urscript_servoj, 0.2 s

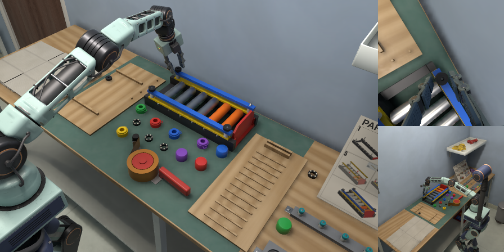R joints 1 68 24 37 -28 59 120, 809 77 120, 33 1 -95, 92 -25 32, 40. Torso joints 370. Base. Camera -102 -668 924, 57 42 -70, 61 -79 2
servoj([0.0211, 1.1896, 0.4223, 0.6510, -0.4823, 1.0276, 2.0889])
rq_move(182)
set_torso([0.370])
set_base([0.000, 0.000, 0.0000])

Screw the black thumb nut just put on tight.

servoj([0.0419, 1.1885, 0.4801, 0.6586, -0.5367, 1.0372, 1.5948])
